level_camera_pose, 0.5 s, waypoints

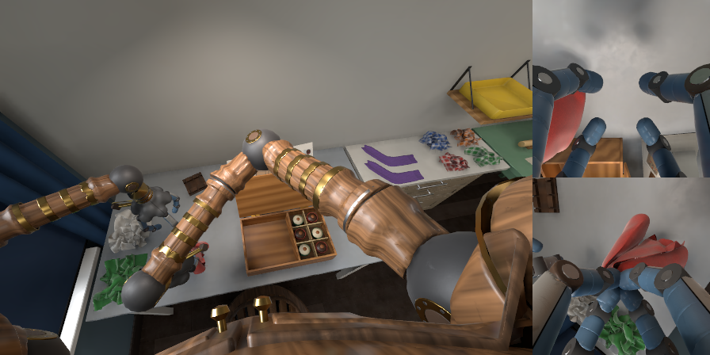R -285 751 191, -9 87 49, -28 45 -85, 2, tips 0 -12 176, 9 -1 175, -1 9 176, -12 0 175. L -396 783 335, 1 100 1, -82 0 57, 59, tips 0 40 179, 40 0 179, 0 -39 179, -40 0 179. Base. Camera 1010, 0 83 56, 100 0 0
R429688298491587549472545415002t500500500i500500500m500500500r500500500 L401696334501600501418500557059t500500500i500500500m500500500r500500500 B500500500

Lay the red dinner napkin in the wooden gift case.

R429688297491587549503549413000t500508495i487501492m501487491r512500492 L400696333501600501418500557059m500499501
